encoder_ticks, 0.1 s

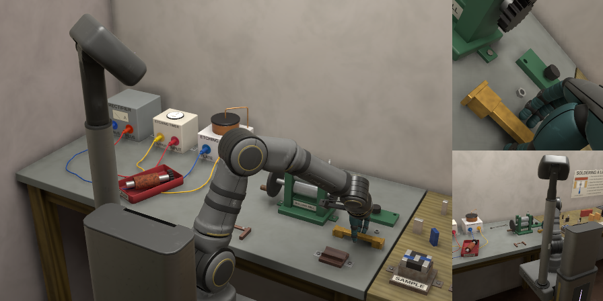R joints 13 16 -26 110 54 36 -77, 465 -208 22, 0 1 -100, 100 1 0, 30, tips 13 18 105, 17 61 105, 3 61 105. Torso joints 456. Base. Camera -874 -621 961, 76 46 -45, 51 -86 -1
2198,2234,1751,3302,2662,2458,1176,30,13,18,105,17,61,105,3,61,105,456,0,0,2048

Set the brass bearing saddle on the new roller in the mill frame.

2199,2234,1751,3302,2663,2458,1175,26,13,22,105,17,59,106,3,58,105,456,0,0,2048
